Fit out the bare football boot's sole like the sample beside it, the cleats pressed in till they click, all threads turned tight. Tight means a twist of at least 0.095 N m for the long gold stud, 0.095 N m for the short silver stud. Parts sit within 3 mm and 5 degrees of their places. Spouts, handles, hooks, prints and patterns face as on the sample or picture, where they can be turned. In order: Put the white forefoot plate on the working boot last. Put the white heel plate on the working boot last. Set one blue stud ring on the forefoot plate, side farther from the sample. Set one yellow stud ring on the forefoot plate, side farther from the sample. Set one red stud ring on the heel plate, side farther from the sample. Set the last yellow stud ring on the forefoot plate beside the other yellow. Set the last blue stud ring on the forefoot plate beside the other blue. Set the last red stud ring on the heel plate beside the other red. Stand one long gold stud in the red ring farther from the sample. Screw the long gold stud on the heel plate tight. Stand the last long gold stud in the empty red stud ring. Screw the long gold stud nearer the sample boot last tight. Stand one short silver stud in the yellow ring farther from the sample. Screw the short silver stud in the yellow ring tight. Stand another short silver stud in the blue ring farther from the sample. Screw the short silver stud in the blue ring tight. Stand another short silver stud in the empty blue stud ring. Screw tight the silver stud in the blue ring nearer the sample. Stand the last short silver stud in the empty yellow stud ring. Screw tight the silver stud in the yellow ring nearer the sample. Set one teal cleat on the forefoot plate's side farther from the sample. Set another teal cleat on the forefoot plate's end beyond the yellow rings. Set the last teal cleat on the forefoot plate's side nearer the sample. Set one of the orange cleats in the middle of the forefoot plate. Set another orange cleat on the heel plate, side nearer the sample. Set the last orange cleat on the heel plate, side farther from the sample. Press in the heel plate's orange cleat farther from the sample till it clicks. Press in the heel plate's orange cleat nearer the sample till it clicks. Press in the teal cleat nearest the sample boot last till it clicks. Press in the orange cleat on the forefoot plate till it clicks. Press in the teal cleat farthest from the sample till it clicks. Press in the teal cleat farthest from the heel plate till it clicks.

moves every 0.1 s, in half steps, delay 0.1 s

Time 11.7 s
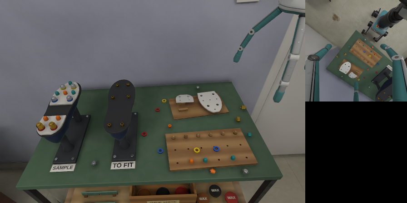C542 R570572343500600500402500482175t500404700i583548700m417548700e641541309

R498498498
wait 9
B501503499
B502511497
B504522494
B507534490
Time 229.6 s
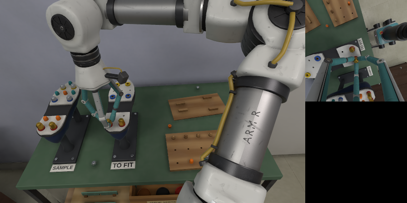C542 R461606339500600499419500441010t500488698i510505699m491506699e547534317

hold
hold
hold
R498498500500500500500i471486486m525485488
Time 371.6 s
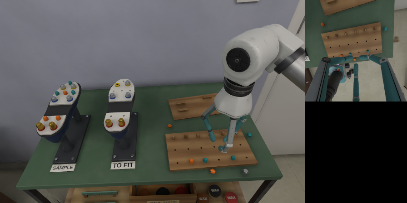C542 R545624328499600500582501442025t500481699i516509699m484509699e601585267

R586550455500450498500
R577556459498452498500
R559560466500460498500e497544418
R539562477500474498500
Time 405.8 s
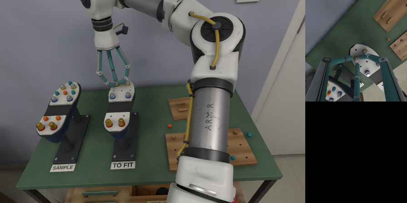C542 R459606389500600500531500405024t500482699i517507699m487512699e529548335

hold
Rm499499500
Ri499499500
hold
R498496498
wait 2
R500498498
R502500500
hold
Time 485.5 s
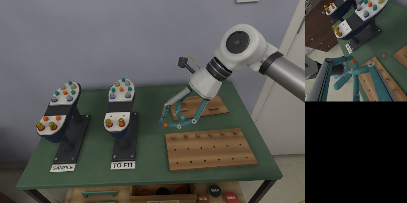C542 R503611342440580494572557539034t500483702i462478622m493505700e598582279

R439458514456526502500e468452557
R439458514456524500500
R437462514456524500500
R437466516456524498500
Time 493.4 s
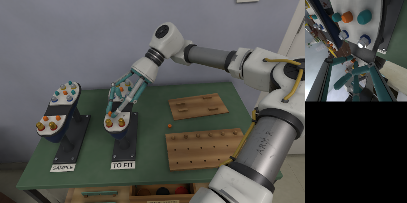C542 R463609349438558448576532444034t500482702i462478622m493504700e570566320

hold
Rm501501500
Rm501501499
Rt500502500m502502499
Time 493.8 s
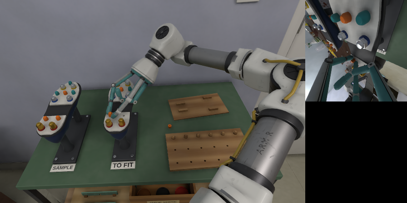C542 R463609349437558448576532444035t500482702i462478622m492504700e570566320

hold
Rm503500500
R498498498m504499500
R498492498
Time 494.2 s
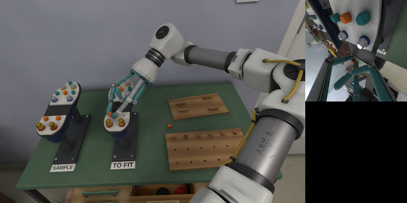C542 R463609349437558448576532444035t500483702i462478622m492505700e570566320

R498490498m504499499
Rm504498499
Rm502497499
Rm499496499
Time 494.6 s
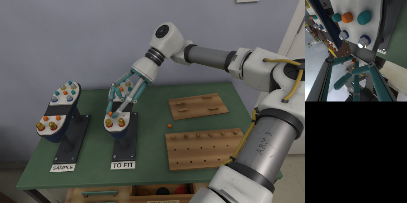C542 R463609349438558448576532444034t500483703i462478622m494506700e570566320

Rm498497499
R498496498500500498500m497497500
R498494500498498494500m498498500
R498490502496496490500
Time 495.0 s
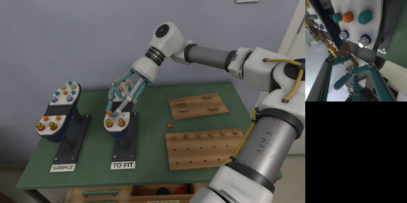C542 R463608349438559448576532444035t500483703i462478622m491504700e570566320

R496486504496494488500
R496486506496494488500
hold
R498494500498498494500
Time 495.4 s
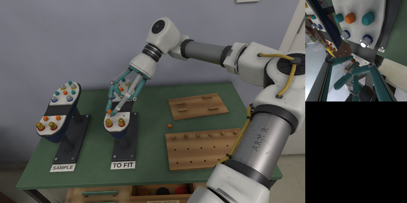C542 R463607350442561446580527446036t500483703i462478622m490504700e566564323

hold
R498498498
hold
hold
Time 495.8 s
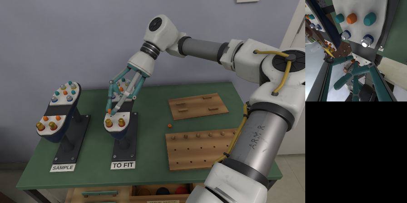C542 R463607350444562444581524446036t500483703i462478622m490504700e564563323

hold
R500502496502504506500
R500506494506506514500
R502508492507508520500
R502510490507510522500
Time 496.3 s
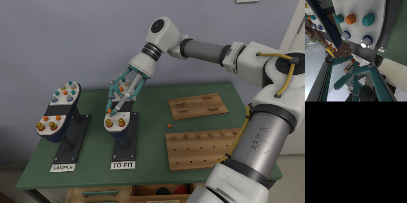C542 R463607350441560446579528445036t500483703i462478622m490504700e566564322

R502510492507510522500
R502510492505510520500
hold
R498502496502504508500
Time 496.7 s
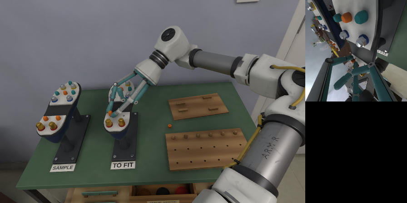C542 R463609350431555452572539442036t500483703i462478622m490504700e573569318

hold
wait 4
R498500496
hold
hold
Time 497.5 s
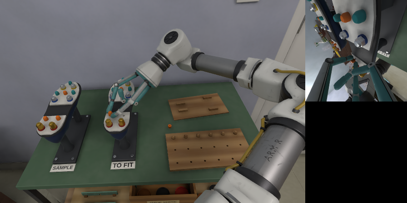C542 R463609349429553453570541442036t500483703i462478622m490504700e575571317

hold
R498500498
hold
R498502498
R498502498
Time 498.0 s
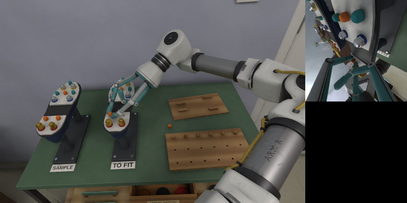C542 R463610349430553453570541442036t500483703i462478622m490504700e575571317

R498502498
hold
hold
Rm506501499
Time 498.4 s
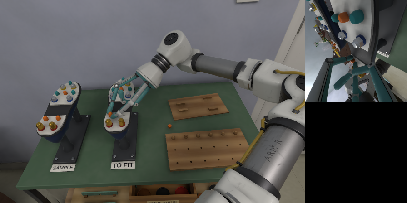C542 R463610349429553453570541442036t500483703i462478622m489504700e575572317

Rt500498499m499503499
hold
hold
Rt500496500m497503501
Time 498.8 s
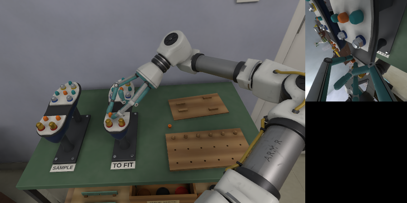C542 R463610349429553453570541442038t500481702i462478622m488505699e575572317

Rt500496500m495503501
Rt500495501m494502502
Rt500498500m497501501
Rt500500499m499501500
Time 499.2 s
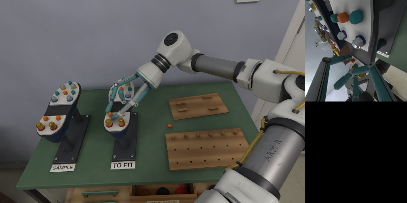C542 R463610349430553453570541442046t500476702i462478622m482508701e575572317

Rm500502499
Rt500502499
Rt500503499m500501499
Rt500503499
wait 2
R500480500504500498500e498488498
R506464500508498496500e498480494
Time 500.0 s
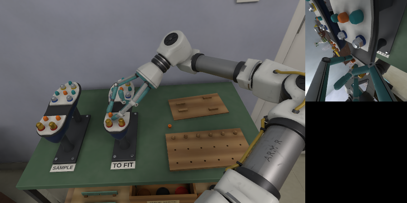C542 R463610349430553453570541442044t500480700i462478622m482510699e575572317

R518458505520498491500e500468488
R530466507530496487500e507466478
R540478513539496483500
R546488514543494481500
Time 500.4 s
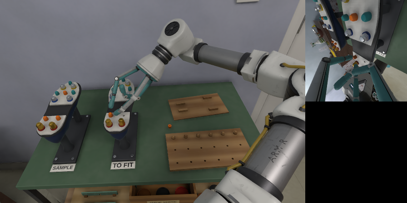C542 R466605351433561458573544447044t500480700i462478622m482510699e575567315

R549496516545492480500
R550502514545492478500
R548506514545492478500
R546510514545490476500e515478467
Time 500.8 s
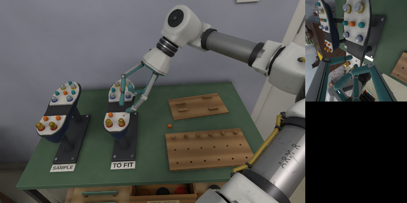C542 R475606354442576473579547461044t500480700i462478622m482510699e578563310

R544514514543490475500
R544518514543490473500
R542520511541490473500
R542524511541488473500
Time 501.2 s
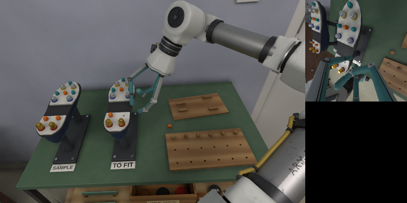C542 R483610358454588490587543476044t500480700i462478622m482510699e580559304

R540526509541488473500e519512479
R540528509541488471500
R540530509541488471500
R538532509539488471500e519516481
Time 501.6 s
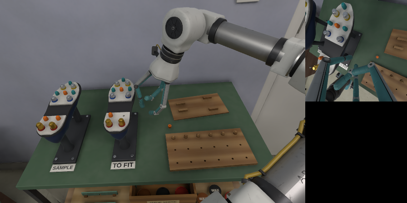C542 R491615361467594508594533491044t500480700i462478622m482510699e583559300

R536532509539488469500e519520485
R534536509537490469500e516522489
R532540509537490467500e514512486
R530542507537490467500
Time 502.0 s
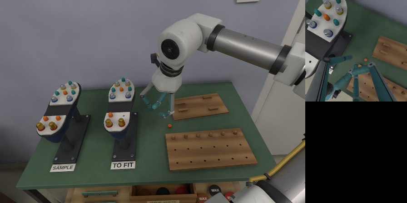C542 R498621364482595526598518503044t500480700i462478622m482510699e585562297

R528542507537488467500
R526546505535488465500
R524550505535488465500
R520554503533490463500
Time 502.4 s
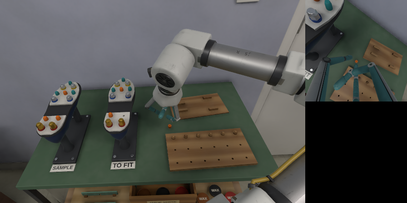C542 R504628367496590544599499511044t500480700i462478622m482510699e586562296

R514554500533490463500
R510556498533490463500
R504560498529492467500e468488545
R502560496525494471500e462490553
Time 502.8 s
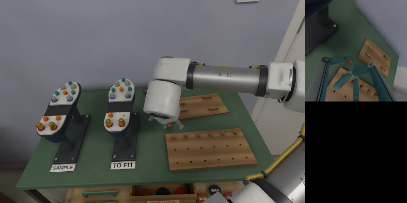C542 R508636368511579560596476514044t500480700i462478622m482510699e584561299

R500560498517496481500e468500547
R498552498
R498536498
hold
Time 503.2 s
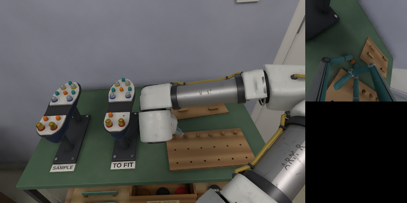C542 R509645369517572567593465514044t500480700i462478622m482510699e578560307

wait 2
Rt500499500
Rt500498500
Rt500497500
R500496498m500500501
R498496496t500496501m501500501
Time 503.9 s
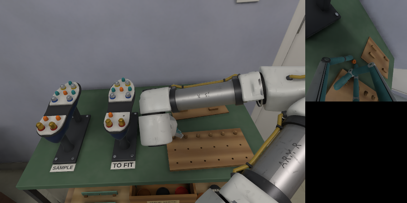C542 R509647369517572568593465514043t500481699i462478622m483510699e577561309

Rt500497501
R496496496t500498501
R496498496t500499501m499500500
Rt500501501
hold
R498498498498500500500t500501500
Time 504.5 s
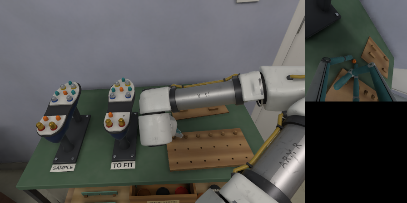C542 R508647368517572567593465514043t500480700i462478622m483510700e577560309

Rt500500499
Rt500498499
Rm500500499
Rt500499500
Rt500500501
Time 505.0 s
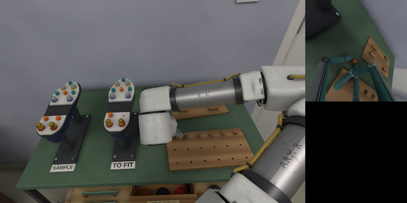C542 R508647368517572567593465514043t500480699i462478622m483510699e578560308

Rt500501501
R498496500t500501501
hold
Rm500500501
hold
Rt500499499
hold
Rt500502501m502499501
Rt500502501
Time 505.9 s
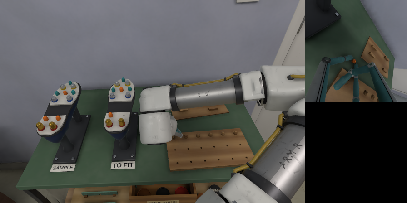C542 R508646369517572567593465514043t500480699i462478622m483510700e578560308

Rm503499500
Rt500504500m504498500
hold
Rt500504500m504498500
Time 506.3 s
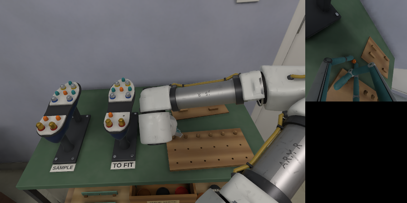C542 R508646369517572567593465514037t500484701i462478622m487508701e578560308

Rt500504499m504497499
Rt500505499m505497499
Rt500505499m505496498
Rt500506498m504495498
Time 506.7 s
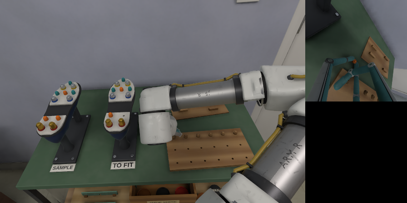C542 R508646369517572567593465514034t500487700i462478622m489508701e578560308

Rt500506498m503493498
hold
hold
R500488500496500502500
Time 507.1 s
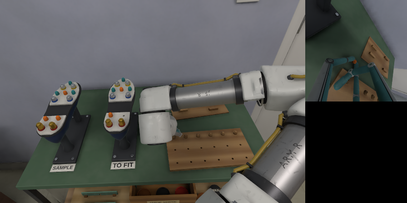C542 R508646369517572567593465514034t500489700i462478622m488507701e578560308

R500480502490500506500
R500474504478502511500
R502476504467502517500
R502480508459504521500
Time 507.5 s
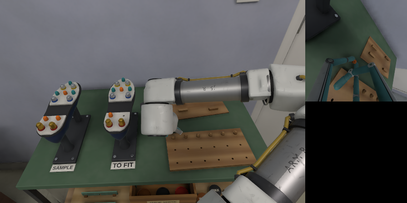C542 R509644369515577561594469516034t500489700i462478622m488507701e580560306

R504482512455504522500
R502484514453504522500e514516488
R503488516453504522500
R503492516453504522500
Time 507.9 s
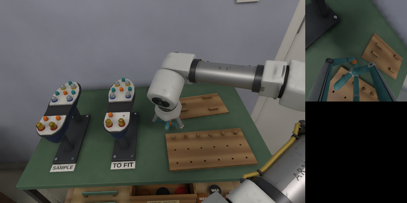C542 R509643369506591540597485519034t500489700i462478622m488507701e583563302

R505494518453504520500
R505496518453504520500
R505498518451504520500
R503502516451504520500
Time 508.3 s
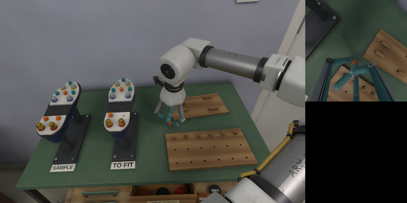C542 R509643371496599515598502518034t500489700i462478622m488507701e583565304

R503504516451504518500
R503506516453506516500e470520547
R503504516453506516500e464520553
R506506514453506516500e462526555
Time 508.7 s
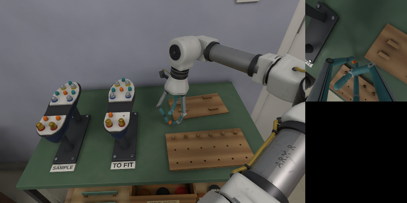C542 R510644372485598488598516513034t500489700i462478622m488507701e579569311

R506508514451504516500e456532560
R504510514451504516500
R502510512451504516500
R502512510451504516500
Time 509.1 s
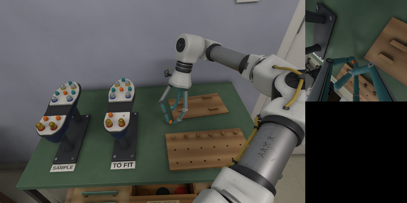C542 R510645373476590463596528505034t500489700i462478622m488507701e573572320

R502514510451504514500
R502514508454504512500
R502514506458502511500
R500518504470502509500
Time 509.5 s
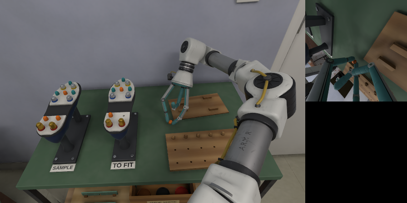C542 R510646373468575442593536494034t500489700i462478622m488507701e564580329

R500522500480500505500
R498518498
hold
hold
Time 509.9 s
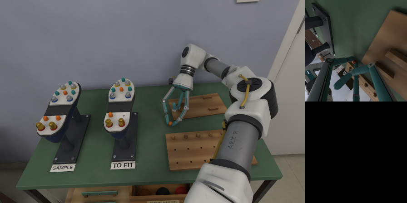C542 R510649373465566433592538489034t500489700i462478622m488507701e558587334

hold
R498498498
hold
Rt500498499i501500500m498501499
hold
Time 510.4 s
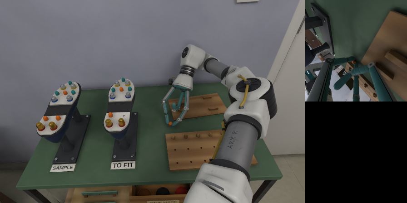C542 R510650373466566433592537489034t500489700i462478622m488507701e558587335

Ri502501500m498501499
Rt500497500m496502501
Rt500496500i501501501m498501501
Rt500496501i500501502
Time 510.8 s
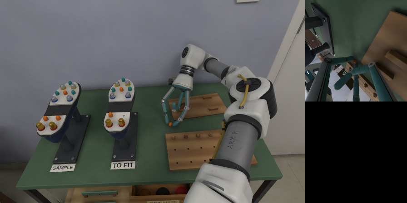C542 R510649373466566433592537490038t500485699i463478621m484510700e558587335

Rt500496501i499500502
Ri499500501
Rt500498500i498500500
Ri498500499
Ri499499498
Ri501499499
Ri501500500
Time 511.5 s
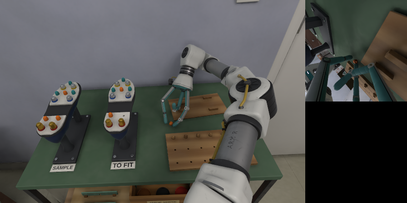C542 R510650373466566433592537490043t500480700i461478622m484510701e558587335

Rm499500499
R498494498
R498484496502502498500
R498470496508502496500
R496466494518502491500e519460483
R496468494529500483500
